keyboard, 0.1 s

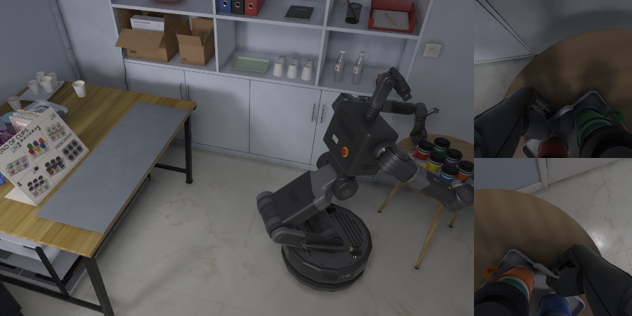R 1168 1437 1403, -12 63 77, 27 76 -59, 0, tips 15 42 124, 21 53 124, 4 49 124, -12 49 121, -28 51 108. L 1083 1439 1723, 27 64 -72, 5 -76 -65, 0, tips 16 -41 124, 21 -51 125, 5 -48 122, -13 -47 121, -28 -50 109. Base. Camera 2094, -1 66 75, 100 1 0

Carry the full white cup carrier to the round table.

-
